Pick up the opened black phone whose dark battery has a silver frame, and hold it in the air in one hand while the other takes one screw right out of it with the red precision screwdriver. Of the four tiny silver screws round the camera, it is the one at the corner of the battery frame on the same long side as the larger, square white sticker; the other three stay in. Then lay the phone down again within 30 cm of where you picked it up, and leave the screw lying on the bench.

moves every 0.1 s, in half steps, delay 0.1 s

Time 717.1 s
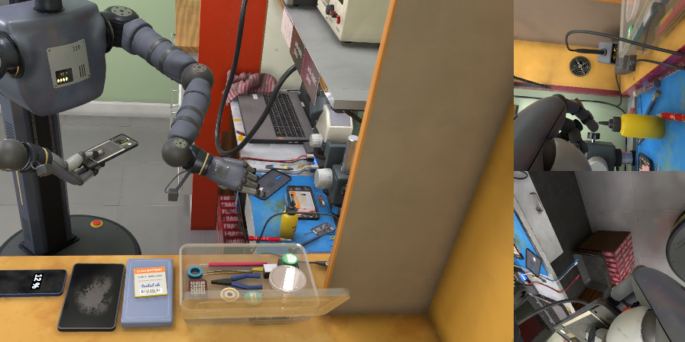C532 R423686544568485572523597499001t515537625i521553626m504552626r487550620l473548608e303665506 L520700540566565539430532564041t516493620i515417617m506456574r490459566l478461560e475660616

R570538484502514500500 L525484523473470518500t501488489i501510494e506488501
R582542483501516502500 L525484523473468518500t501488495i501509499
R587538489501516502500 L525486525473468518500t501488498i501512500
R592532496500516500500 L523484524473470518500t501490499i501512500
R594526505500518500500 L522484526473470518500i501506499
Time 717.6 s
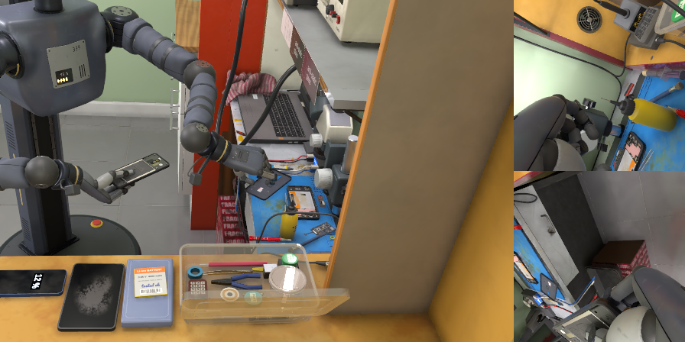C532 R444697540577484562522597498001t515537625i521553626m504552626r487550620l473548608e319681506 L525696546542583536411531532015t517475607i517434608m506456574r490459566l478461560e477658617

R598520512501518502500 L522484526475470517500i501504500
R599514516501516502500 L525486525475470517500t500495500i500502500
R600512519502516500500 L523488522475472517500t500504500i501504499
R600512521502516500500 L523492522476474515500t500501500i500501499
R600512521500516502500 L524494518478476513500t500501499i500502499
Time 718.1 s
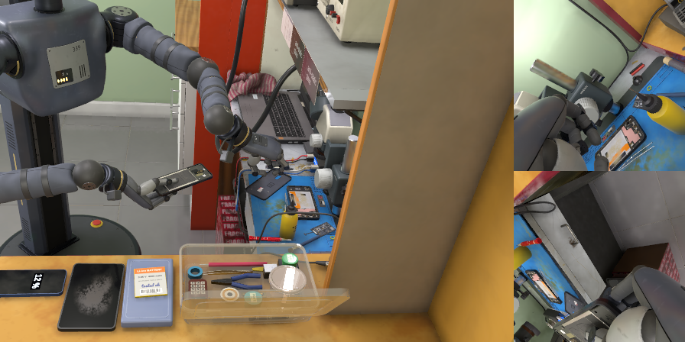C532 R471702543585484550521598496001t515537625i521553626m504552626r487550620l473548608e344692510 L531693552519596522402520500007t517470607i518440608m506456574r490459566l478461560e479657620

R600510521500516502500 L525498516483478512500t500495498i500504498m500500498r500500498l501500499
R600510521502516500500t503530486r501496498 L524502512483480512500t500497500i499500500m501500500r500501500l501500500
R598512520502516500500 L522504510483482510500t500497499i500502499m500500499r500500499l500500499
R592510519502514500500 L522504512485482511500t500499501i499497501m500500501r500500501l500500501
R582508518502512500500 L520504511487484509500i500498501
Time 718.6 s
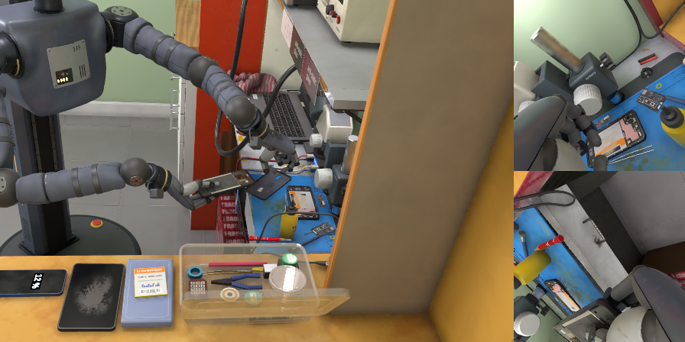C532 R499705548591484538520598493001t515537625i521553626m504552626r488550620l473548608e369698521 L537694555505600508403507479003t517467605i518442607m506456573r490460565l479461559e480656621

R570506515500510500500 L516506508488488507500
R558502515 L511508505493492504500
R549500512 L509512504496494501500
R542500513 L504512501498498500500
R540500512 L503514503
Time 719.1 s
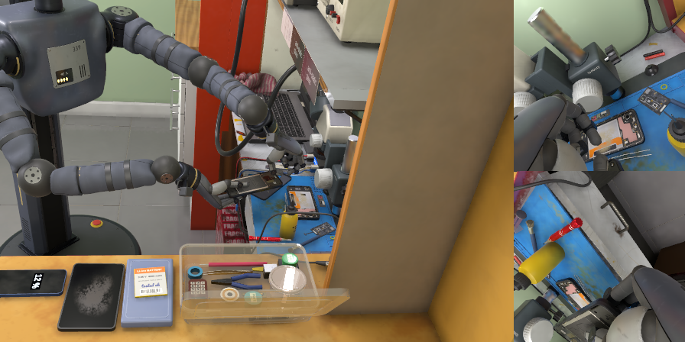C532 R516707552593484533519598493001t515537625i521553626m504552626r488550620l473548608e386696531 L540696556500600500405500469003t517466606i518440608m506456574r490459566l478461560e479656621

R536500513 L502514500
R530500512 L502514500
R521500507 L500514500
R512498503 L500512500
R504498501 L500508500
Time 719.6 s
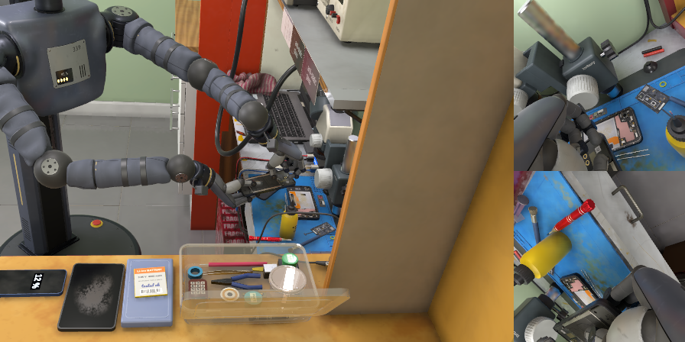C532 R524707555593484533519598493001t515537625i521553626m504552626r488550620l473548608e395692536 L541700556500600500405500470003t517466606i518440608m506456574r490459566l478461560e479658620

L500504500
R500498500
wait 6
L498498500
hold
hold
hold
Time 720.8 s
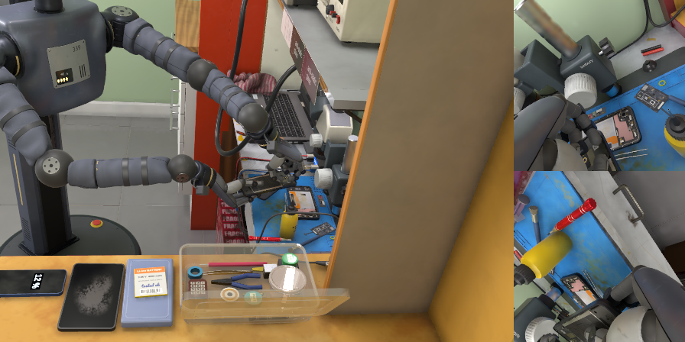C532 R524707555593484533519598493001t515537625i521553626m504552626r488550620l473548608e396692537 L541701556500600500405500470003t517466606i518440608m506456574r490459566l478461560e479658620

L499502504t500499499i500501499
L498508508t501496498i501504498m500500499r500500498l500500498
L498510508t500499499i500502499m500500501r500501500l500500499
L499510506t500496499i500504499m500500498r500500498l501500498
L499508504t501494498i501505498m500500497r500500497l501500497e505498505
L498506501t501493497i501506497
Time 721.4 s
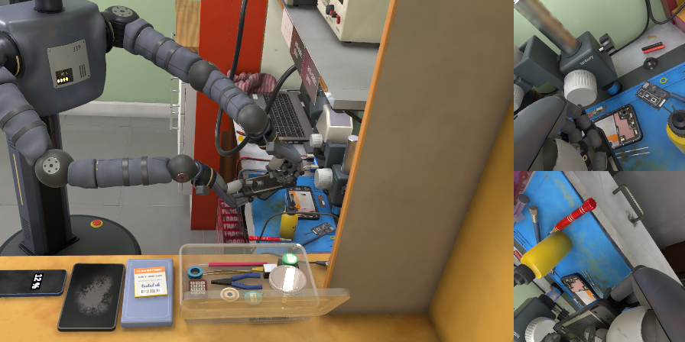C532 R524707555593484533519598493001t515537625i521553626m504552626r488550620l473548608e396692537 L541703557500600500405500470000t518464605i519442607m506457574r490460565l478461559e480660622

L500502500t500502501i500499501m500500502r500500502l500500502
L500502500i499496503m500500502r500500502l500500502
Lt499505503m500500502
L498500500m500500501r500500501l500500501
Lm500500501
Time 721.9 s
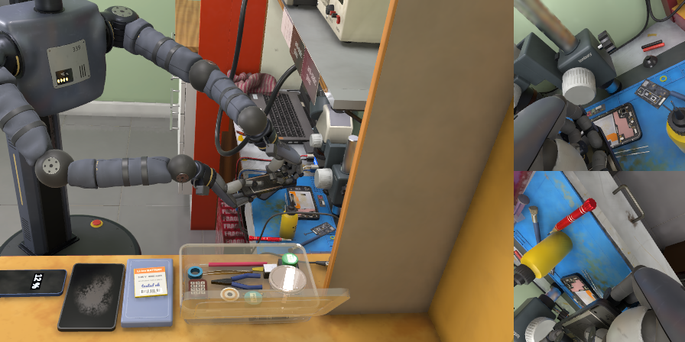C532 R524707555593484533519598493001t515537625i521553626m504552626r488550620l473548608e396692537 L541704558500600500405500470000t518463605i519443608m506457573r490460565l479461559e480659623

hold
hold
L500502502
Rm500493497 L500504502
L500506500
L500504500
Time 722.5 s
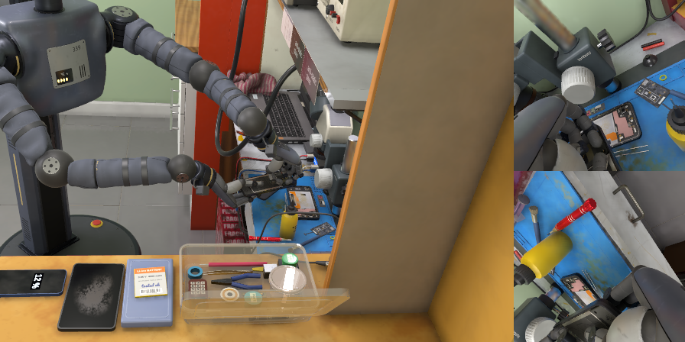C532 R524707555593484533519598493001t515537625i521553626m503552626r488550620l473548608e396692537 L541705558500600500405500470000t517465606i519442608m506457574r490460566l478461559e480660623

L500504500
L500504500
L498504500
L498504500i499499500
hold
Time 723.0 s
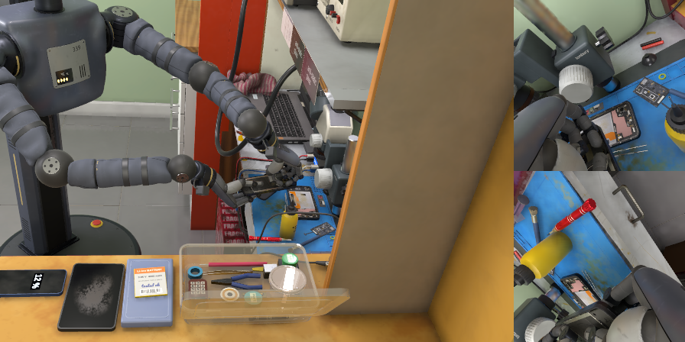C532 R524707555593485533519598493001t515537625i521553626m503552626r488550620l473548608e396692537 L541706558500600500405500470000t517465606i519442608m506457574r490460566l478461559e480660623

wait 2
L500500502t500495500i500505500
L500502502
L500504500
Lt500497500i500504500
Lt500497500
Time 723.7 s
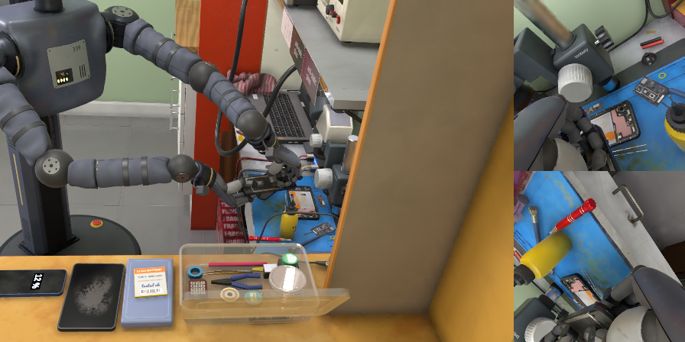C532 R524707555593485533519598493001t515537625i521553626m503552626r488549620l473548608e396692537 L541707558500600500405500470000t517460606i519446608m506457574r490460566l478461559e480661623

Lt500501500i500501500
Lt501499498i501502498m500500499r500500499l501500499
Lt501495496i501506496m500500497r500500497l501500498
Lt502491495i502509495l501500497
Lt502490495m500500497r500500497
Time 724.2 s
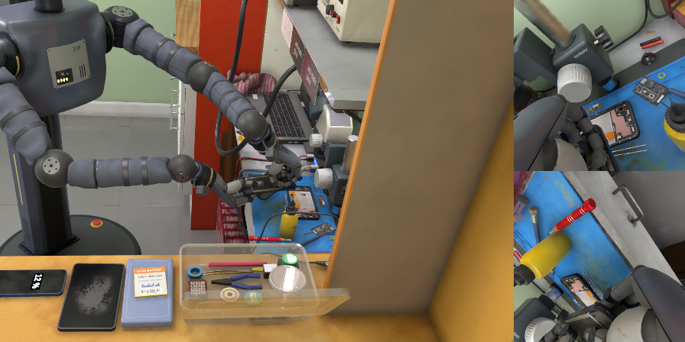C532 R524707555593485533519598493001t515536625i521553626m503552626r488549620l473548608e396692537 L541707558500600500405500470000t517460606i519447607m506457572r490460564l479461558e480661622

Li502509495m500500497r500500497l501500497
Lt501493496i501507496m500500497
Lt501496498i501505498m500500497r500500497l500499498
Rr501498499 Lm500500497r500500497l500500498
Lm500500497l500499498
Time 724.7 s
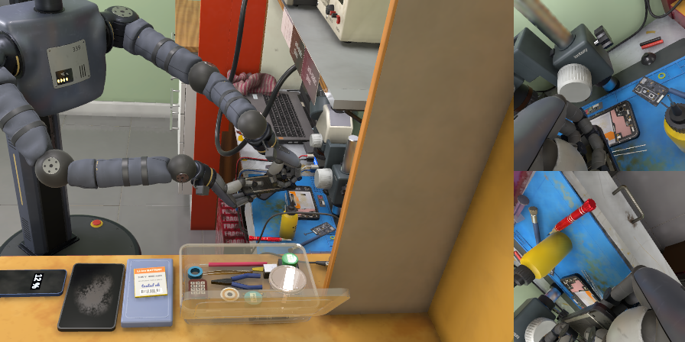C532 R524707555593485533519598493001t515536625i521553626m503552626r488549620l473548608e396692537 L541707558500600500405500470000t517460606i519447608m507456568r490460560l479460554e480661622

L500498502t501495497i501505497m500500497r500499498l500499498
L498496501t501494496i501506496r500499498
L498494500t501495497i501505497m500499498l500499499
L498494500r500499499l500499499
L498494500i501504497
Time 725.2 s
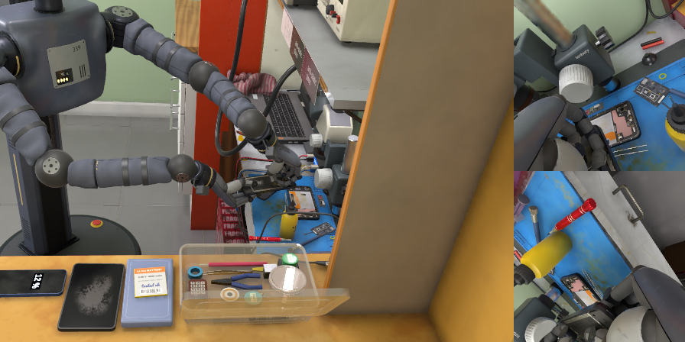C532 R524707555593484533519598493001t515536625i521553626m503552626r489550620l473548608e396692537 L541706558500600500405500470000t517460607i519448608m507456564r490459557l478459552e480660623

L500494500i501505497r499498499
L500494500
L498494500i501504498
hold
L500498500
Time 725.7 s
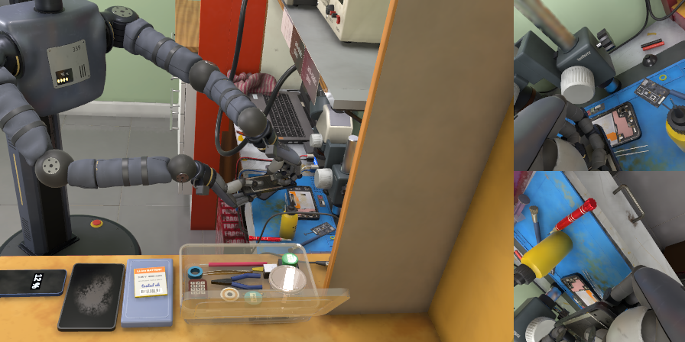C532 R524707555593484533519598493001t515536625i521553626m503552626r489550620l473548608e396692537 L541705558500600500405500470000t518460606i520448608m507455564r490457556l478458551e480660623

hold
hold
L500498500
L500496500
R494500499r500498499 L498494501
R488500497 L497492503
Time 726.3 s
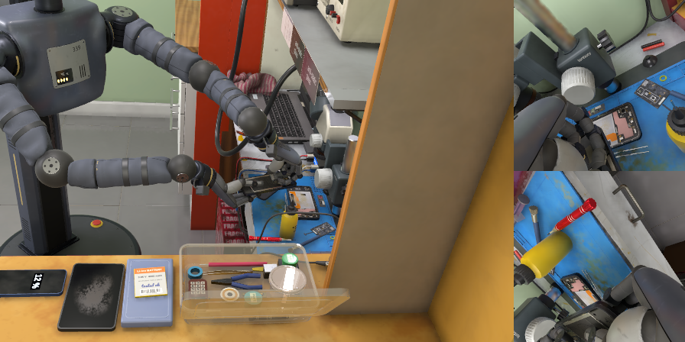C532 R524707555593484533519598493001t515536625i521553626m503552626r489550620l473548608e396692537 L541704558500600500405500470000t518460606i520448608m507455564r490457556l478458551e480660622

R479502493 L498492508500498500500
R467502490 L499492512500496500500
R454502485 L498494518500494500500
R445500482 L497496520500494500500
R433498479 L496498524500492500500
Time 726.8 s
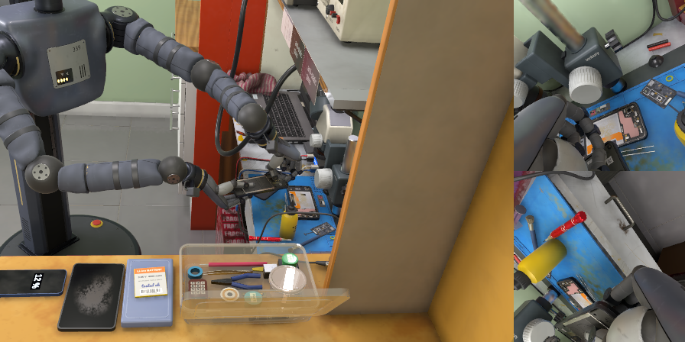C532 R517708553593484533519598493001t515536625i521553626m503552626r488550620l473548608e389696533 L541703560500600500406500467000t518460606i520448608m507455564r490457556l478458551e481660625

R425498477 L498500526500492500500
R420496474 L496504524500492500500
R420496474 L496512524500492500500
R427496478 L497524522500492502500
R437496480 L499536522501490502500
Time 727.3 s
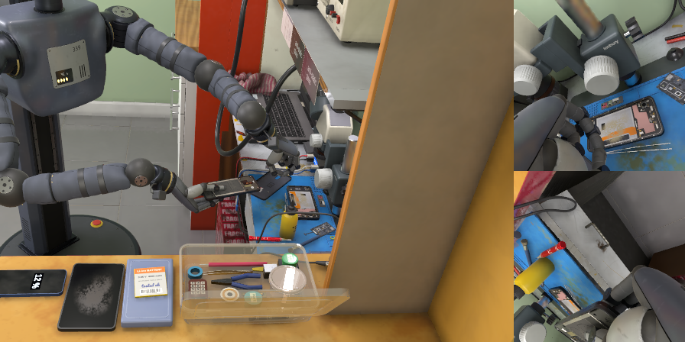C532 R497707546593485533519598493001t515536625i521553626m503552626r488550620l473548608e370701523 L540704566500600500408500460000t518460606i520448608m507455564r490457556l478458551e484662631

R454498485 L499546520500490500500
R471500491 L497552520500490500500
R486498497 L497554520500490500500
L497554520500490500500
L498548518500492500500
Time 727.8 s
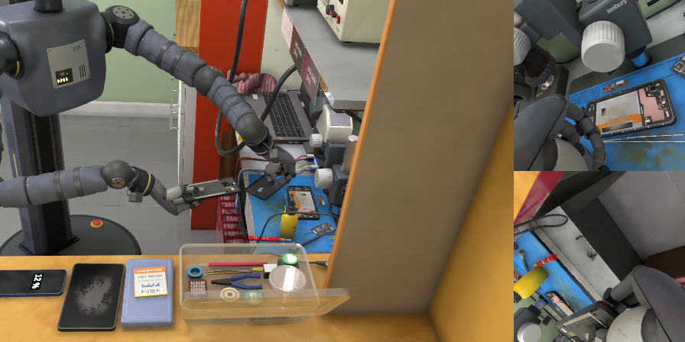C532 R486707543593484533519598493001t515536625i521553626m503552626r488550620l473548608e359701519 L539716572500600500412500452000t518460606i520448608m507455564r490457556l478458551e483669634

L499540514500494500500
L500532508500496500500e498508501
L499526504e498504500
L500518502
L498514501
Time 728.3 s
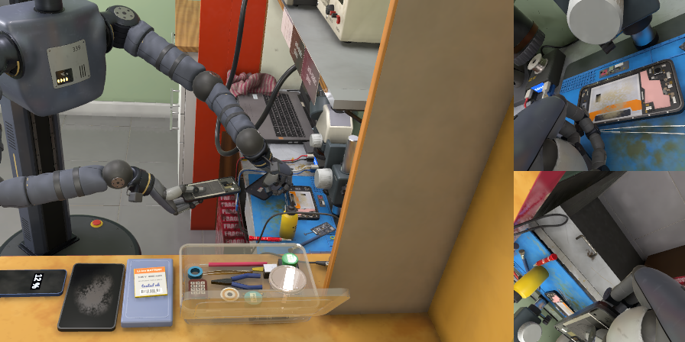C532 R486707543593484533519598493001t515536625i521553626m503552626r488550620l473548608e359701519 L539727575500600500415500448000t518460606i520448608m507455564r490457556l478458551e482673635

L500510500
L500506500
hold
hold
hold
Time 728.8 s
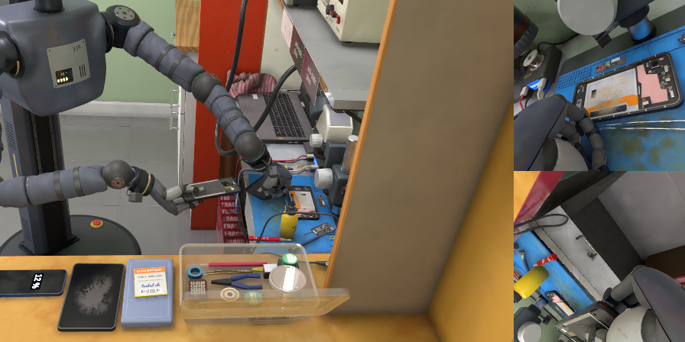C532 R486707543593484533519598493001t515536625i521553626m503552626r488550620l473548608e359701519 L539729575499600500415500448000t518460606i520448608m507455564r490457556l478458551e481674635

L500500500
Rm502492496 L498502500
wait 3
L498500500t500498499i500502499
L499500498t501500500i500501500
Lt500503500i500496500m500500502r500501501l500501501
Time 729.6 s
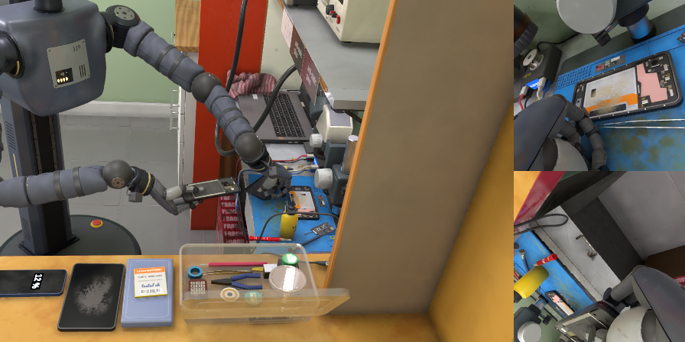C532 R486707543593484533519598493001t515536625i521553626m505552626r488550620l473548608e359701519 L539730575499600500415500448000t518460606i520448608m507455564r490457556l478458551e481675634

L498498500i499495500m500501505r500501504l500502504
Lm500500506l500501503
L500496502m500500506r500501507l501502504
L500492500m500500506l501501504
L500488500r500501505l501501504
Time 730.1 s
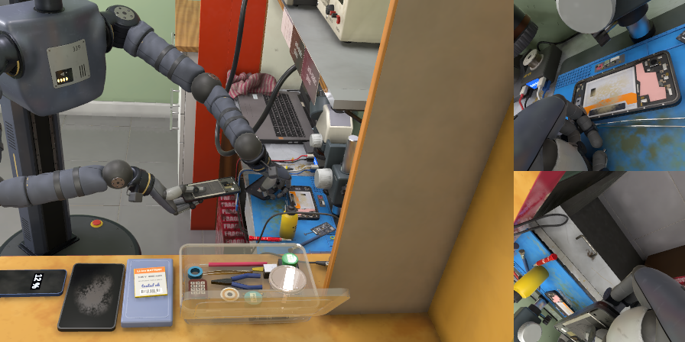C532 R486707543593484533519598493001t515536625i521553626m505552626r488550620l473548608e359701519 L538730575499600500415500448000t518463606i519443608m507456569r490459561l478460555e481675634

L500484500r500500502
L500478500r500500501l500500502
L500476502r500500501
L500478502
L500482500
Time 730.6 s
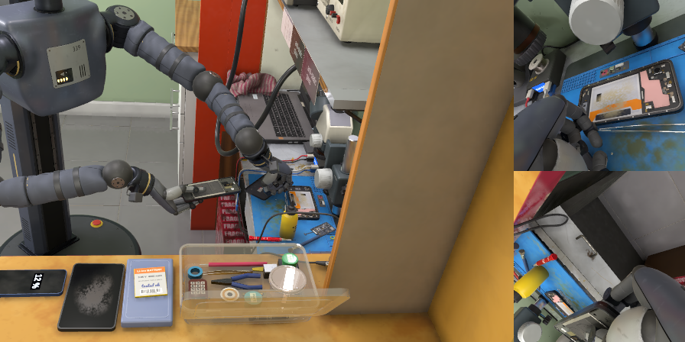C532 R486707543593484533519598493001t515536625i521553626m505552626r488550620l473548608e359701519 L538725575500600500415500448000t518463606i519443608m507456574r490460566l478461559e482673635

L500488500
L500494500
hold
Rt505531486
hold
L498498500
L496490499500508498500
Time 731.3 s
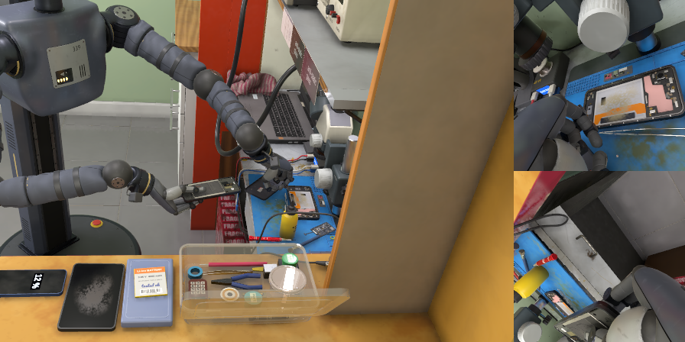C532 R486707543593484533519598493001t515536625i521553626m505552626r488550620l473548608e359701519 L538722575499600500415500448000t518463606i519443608m507456574r490460566l478461560e483672635

L497478497500518498500
L493462494499532498500
L490446489499546498500
L487436486499558498500e525474556
L485434484499564498500
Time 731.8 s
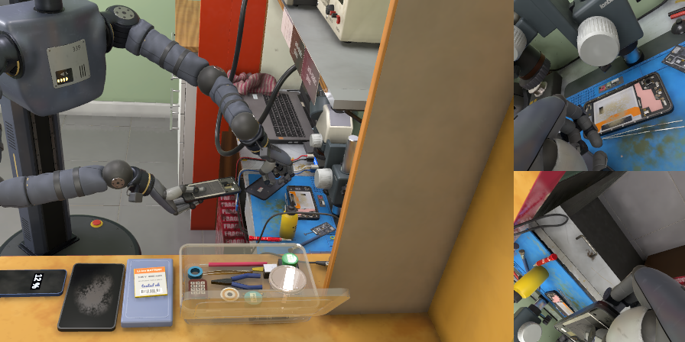C532 R486707543593484533519598493001t515536625i521553626m505552626r488550620l473548608e359701519 L537714573501600500405501469000t518463606i519443608m507456574r490460566l478461560e486671642

L483442479499566498500
R502500500 L480452472499566498500
R510500502 L480464466499566498500
R523502506501500502500 L479472462497566497500
R543502511501502504500 L479478462497566497500
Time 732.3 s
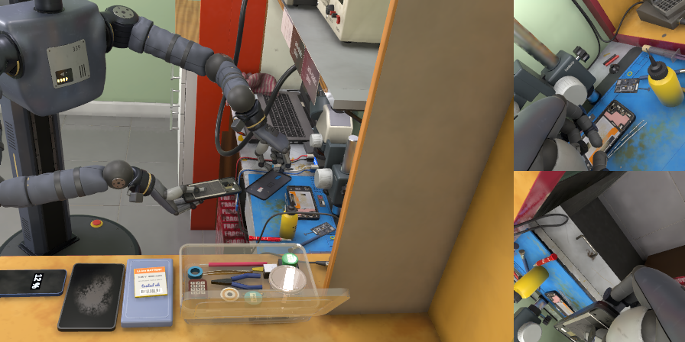C532 R487707543593484533519598493001t515536625i521553626m505552626r488550620l473548608e360701520 L532700566503600498404504529000t518463606i519443608m507456574r490460566l478461560e490665653

R558504516 L480482464499568498500e503492513
R571508520499502504500 L484488473499568496500e504488516
R578508519501502504500 L490492483497564495500
R579506522500502506500 L496498493499560498500
R577506521 L499502498498554500500
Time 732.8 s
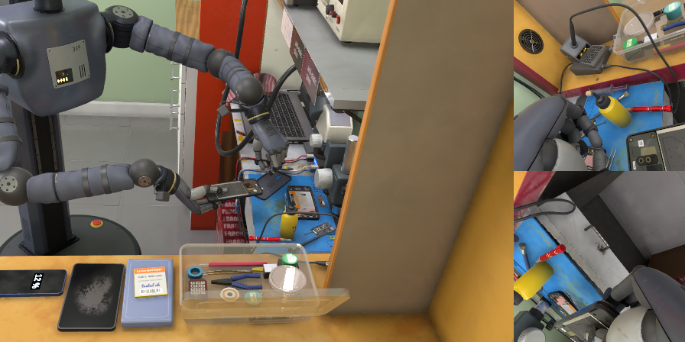C532 R504709547594487532516599493001t515536625i521553626m505552626r488550620l473548608e376699526 L528696558504600494440507579000t518463606i519443608m507456574r490460566l478461560e491663657

R571504520501502504500 L500504500498540500500
R564504518 L500504500499524498500
R552500515500500502500 L498500500500512498500
R538500514
R525498508
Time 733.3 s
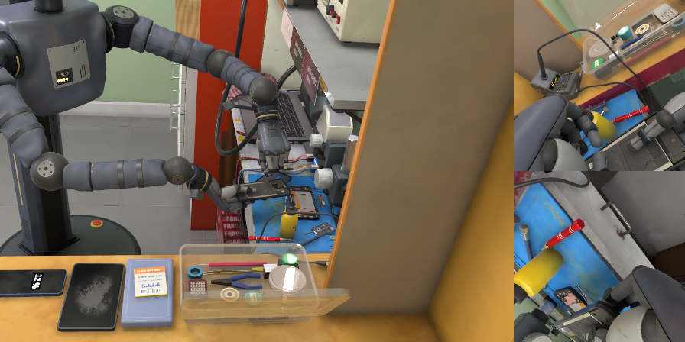C532 R522711552595491531512599493001t515536625i521553626m505552626r488550620l473548608e394693536 L528697557503600492468509594000t518463606i519443608m507456574r490460566l478461560e491664657

R515500506
hold
hold
hold
hold
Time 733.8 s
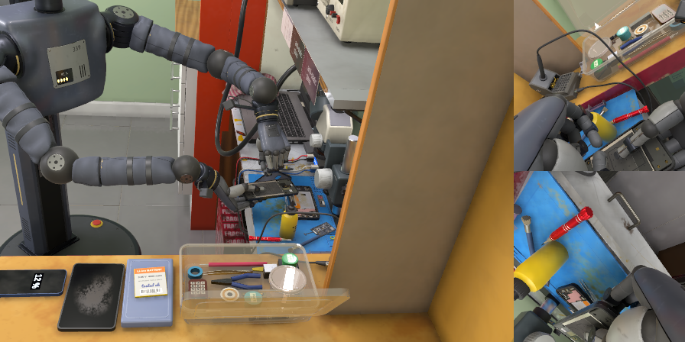C532 R526710553595491531512599493001t515536625i521553626m505552626r488550620l473548608e398690538 L528696557503600492468508594000t518463606i519443608m507456574r490460566l478461560e491664657

hold
Lt500504505i499495506m499500504r500500501
Lt500517514i497481515m499497521r500502512l501501504
Lt500533518i498464517m497476543r499492537l501499526
Lt499542512i500461509m497452545r497459554l497476546
Lt500531505i504471501m499442530r498435542l492441540
Lt498518499i505486498r499448521l492437518
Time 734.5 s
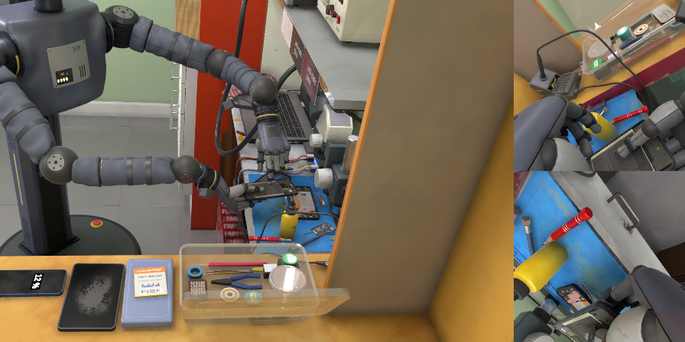C532 R526711553595491531512599493001t515536625i521553626m505552626r488550620l473548608e398690538 L528696557503600492468508594055t518493625i516409626m504437615r489453603l479461586e491664657

R500498500 Lt498508498i504494499m501480501r500472501l497460499
Lm500493500r500487498l500483493
Lt499502499m500497500
hold
L500502500t500491502i500505502m500504500r500504500l500502501
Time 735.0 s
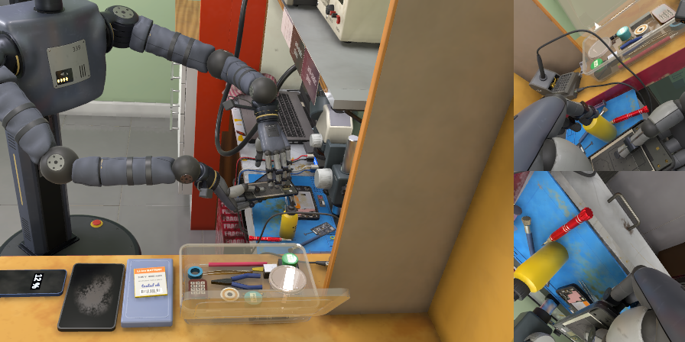C532 R526710553595491531512599493001t515536625i521553626m505552626r488550620l473548608e398690538 L528696557503600492468508594096t515512623i521394624m504394626r487395622l472397603e491664657

L502510500498500500500r500505500
L504520501498500501500t500492501m500504500
L506530501498498501500i500505500m500504500r500504500
L506534500498498501500m500504500r500504500
L504534499i500504500m500504500r500504500l500497499
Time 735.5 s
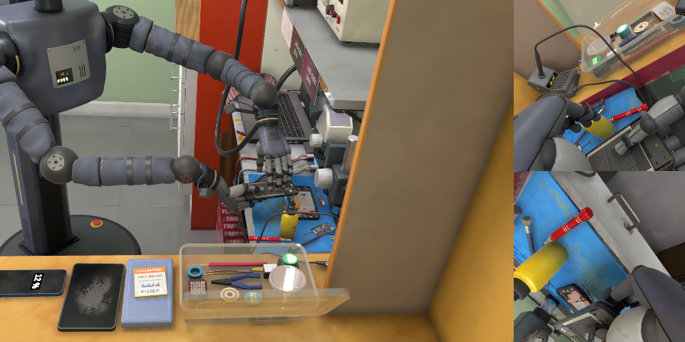C532 R526710553595491531512599493001t515536625i521553626m505552626r488550620l473548608e398690538 L528700557502600491467509594089t515503624i521400626m504399626r488399622l472399604e490666657

L502528499498500500500t500496501i499500500m500501500
L500524500t500501500i500501500m500502500l500504502
L500518500t500501500
L500512500
L500508500l500502501
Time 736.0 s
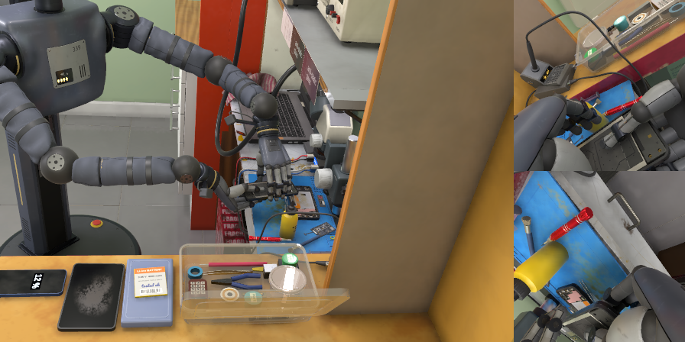C532 R526710553595491531512599493001t515536625i521553626m505552626r488550620l473548608e398690538 L529708557502599490467511594084t515502625i521404626m504403626r488403622l472401605e489669657

hold
hold
hold
L498498501504500501500t500495500i500504500m500504500r500504500l500514503
L498498501507500504500
Lt500495500i500504500m500504500r500504500l500512502
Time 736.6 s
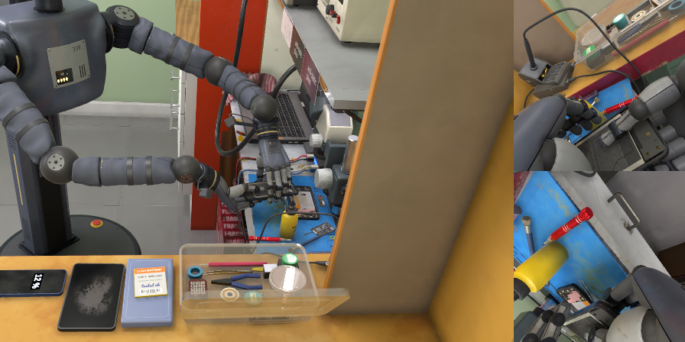C532 R526710553595491531512599493001t515536625i521553626m505552626r488550620l473548608e398690538 L529709557502600491467509594083t515502624i521405626m504404626r488403622l472405607e489670657

Lt500495500i500504500m500505500r500504500l500507501
Lt500495500i500504500m500505500r500504500l500507500
L500498500t500495500i500504500m500505500r500504500
Lt500495500i500499500m500501500r500504500l500505500
Lt500488500i500506500m500503499r500505500l500491500
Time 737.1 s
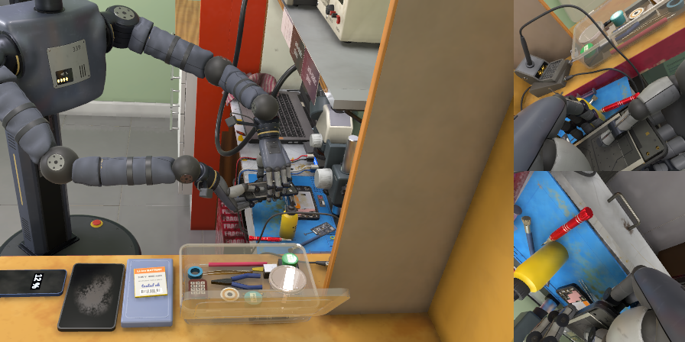C532 R526710553595491531512599493001t515536625i521553626m505552626r488550620l473548608e398690538 L529709557500600493467507594070t515495624i521410625m504410626r488410622l472423609e489669656

Lt501475498i500513500m500506499
Lt502464494i499519499m500510498
Lm500510499r500505500
Lt501464494i499520499m500512499l501502500
Rt504524490i498481491m500494496r500499500
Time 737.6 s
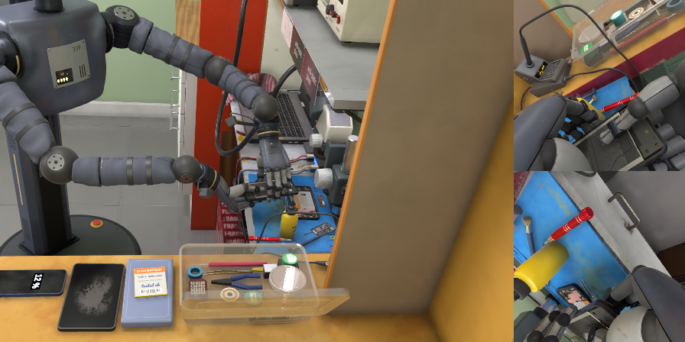C532 R526710553595491531512599493001t516536625i521553626m505552626r488550620l473548608e398690538 L529709557500600493467507594065t516492624i521411625m504411625r487411622l472414609e489669656

Rt501508498i499493498m500498499r500499500
Rt500499500i499501500m500501500r500501500l500501500 Lt501465493
Rt499498500i499502500m500502501r500502500l500502500
Rt500497499i500505500m500504500r500504500l500504500
Rt500497500i500505500m500505500r500505500l499505500
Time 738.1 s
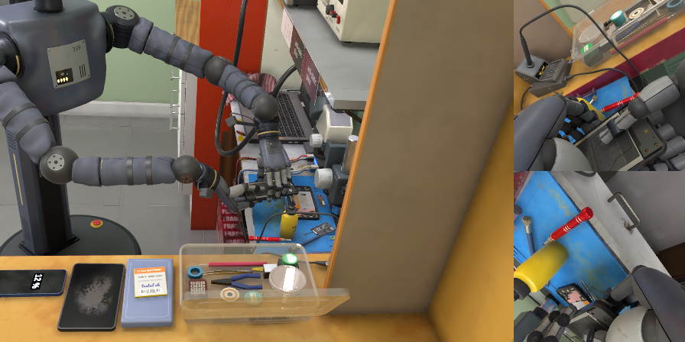C532 R526710553595491531512599493005t516534625i521555626m505553626r488551620l473549608e398690538 L529709557500600493467507594065t516492625i520411625m504412625r487412622l473416609e489669656

Rt500492499i500511499m500511499r500509500l499511501
Rt499496499i500507499r500510501l499514501
Rt499498499r499509501 Lt499465493i500521498
Rl500507500
hold
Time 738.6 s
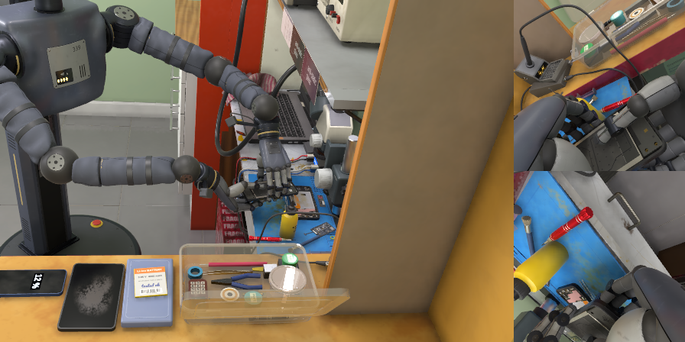C532 R526710553595491531512599493021t515528624i521564625m505564625r488562621l472564609e398690538 L529709557500600493467507594065t516491624i520411625m504411625r487411622l473416609e489669656

Rm499500500
hold
hold
R494500499
R486500497
R473500491
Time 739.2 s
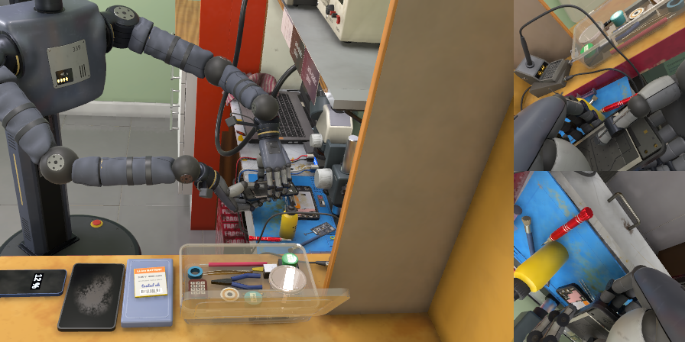C532 R526710553595491531512599493021t515529624i521565625m504565625r487565621l472567609e398691538 L529709557500600493467507594065t515492624i520412625m504411625r487411622l473416609e489669656

R460498486
R447498481
R437498478
R435498478
R441498479
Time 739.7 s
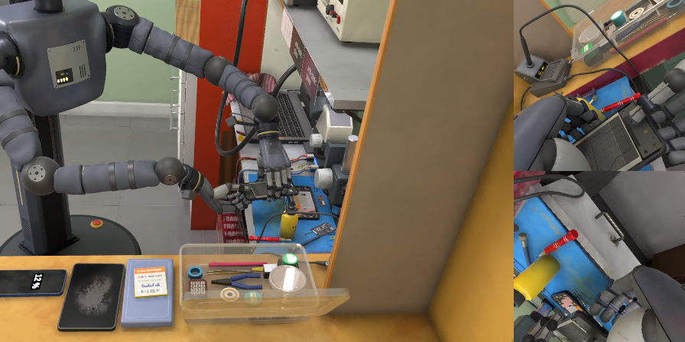C532 R514710549595491531512599493021t515529624i521565625m504565625r487565621l472567609e387696531 L529709557500600493467507594065t515492624i520412625m504411625r487411622l473416609e489669656

R457498483
R471498491
R486498497
hold
R498500500
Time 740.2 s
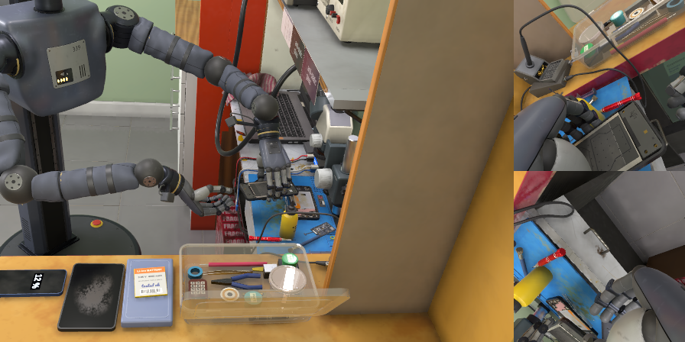C532 R504710546595491531512599493021t515529624i521565625m504565625r487565621l472567609e377698525 L529709557500600493467507594065t515492624i520412625m504411625r487411622l473416609e489669656

hold
R498500500
R490498498
R479498493
R460496486 L499500498500496498500
